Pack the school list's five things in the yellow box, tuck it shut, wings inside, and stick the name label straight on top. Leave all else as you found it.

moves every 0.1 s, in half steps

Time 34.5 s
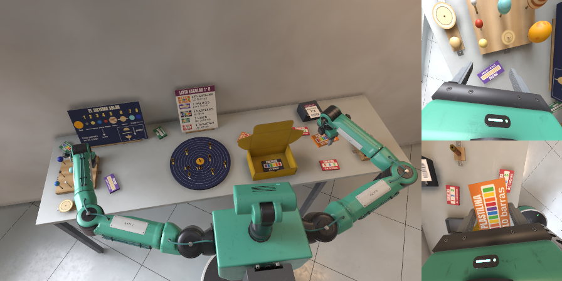C555 R643799457519598508536501407074e688754377 L326816424480598506525500597086e379757335

B505574479
B504570480
B504570480
B504566480
B504563481
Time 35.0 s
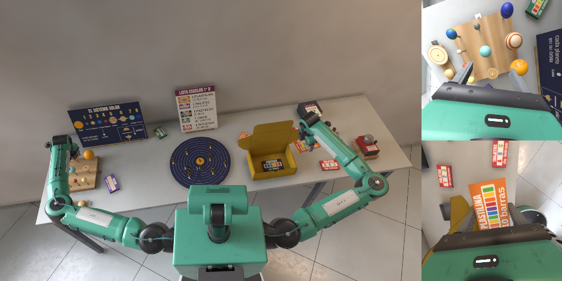C555 R617799448520598507529501404074e656754365 L299816438481598507532500595086e344757346

B504562482
B503559484
B503555485
L502496496 B502551485
B502548486
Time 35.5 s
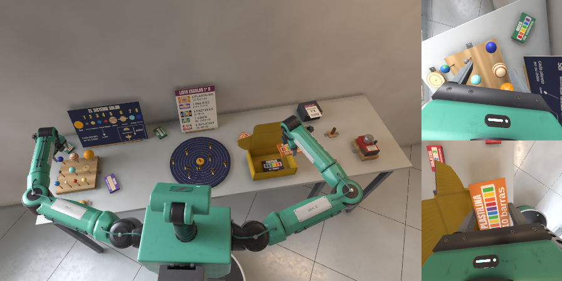C555 R596799443520598505523500403074e630754357 L278816451481598508537500593086e317757356

B502544487
B502539489
B502535490
B502532491
B502528492
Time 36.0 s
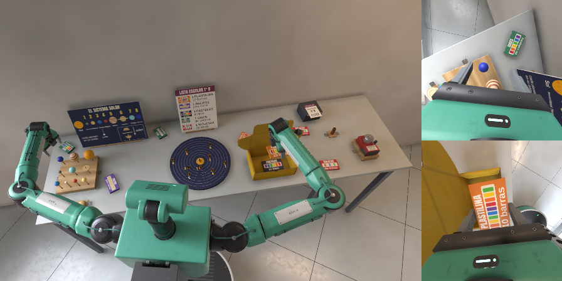C555 R583799440520598505519501402074e611754352 L265816460481598509541500591086e299757364

B501523493
B501518495
B500514496
B500509497
B500505498
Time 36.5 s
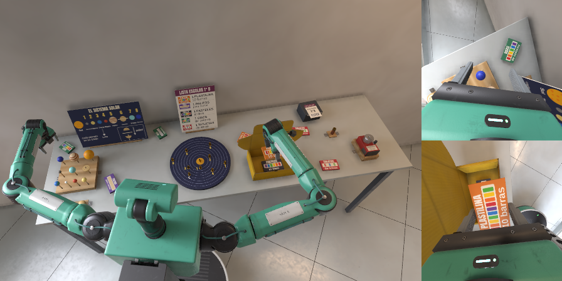C555 R577799438520598504518501402074e603754350 L259816464481598509542500591086e291757368

hold
hold
hold
hold
hold
R504526506 L500518514500502500500
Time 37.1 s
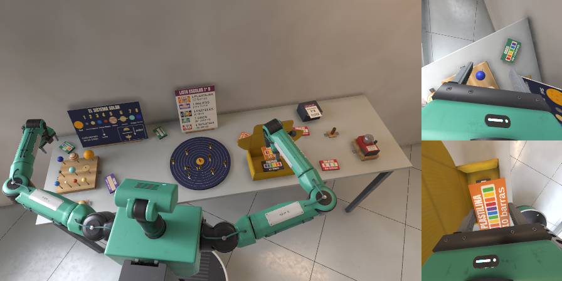C555 R577799438520598504518501402074e603754350 L259816464481598509542500591086e291757369

R510558518500502500500 L500538532500506500500
R514586528 L499558550500510500500
R514596532500502500500 L499568558500510500500
R512602528500502500500 L499574560500510500500
R510602524e489522534 L497574560500510500500
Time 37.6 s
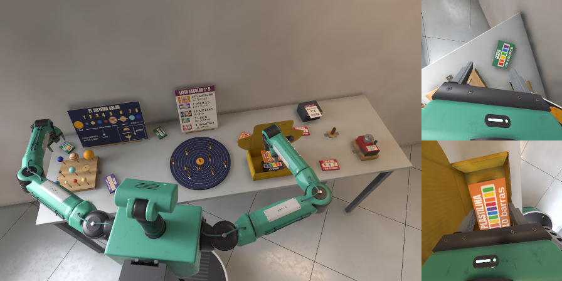C555 R580821445520598503516500401074e602759356 L258831477482598510549500587086e298761385

R506604516e490524532 L497574556500510500500
R502604510e490526530 L497574550502510502500
R500586506e490524528 L500566528502506502500
R498568502 L502558508
R500550500 L500546496
